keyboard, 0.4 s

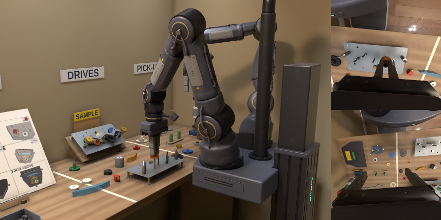R 132 223 1626, 0 100 0, -60 0 -80, 110. L -40 422 1295, 0 100 0, -60 0 -80, 13. Camera 524, 0 20 98, 100 0 0

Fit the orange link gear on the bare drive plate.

L> f4 s1 x13
